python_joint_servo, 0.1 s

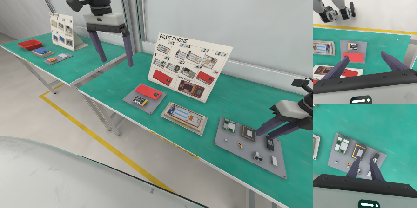R joints 112 60 -118 100 -81 79 34, 460 -342 63, 1 0 -100, 5 -100 0, 37. L joints -48 138 52 75 121 -92 23, 519 335 235, 0 0 -100, 0 100 0, 128. Torso joints 298. Base. Camera 144 24 464, 62 20 -76, 31 -95 0
right.servo_j([1.947, 1.056, -2.064, 1.753, -1.419, 1.373, 0.591])
right.gripper.move(0.037)
left.servo_j([-0.833, 2.410, 0.903, 1.310, 2.108, -1.597, 0.404])
left.gripper.move(0.128)
torso.move(0.298)
base.move(0.000, 0.000, 0.000)

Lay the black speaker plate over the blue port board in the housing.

right.servo_j([1.940, 1.121, -2.078, 1.741, -1.451, 1.373, 0.679])
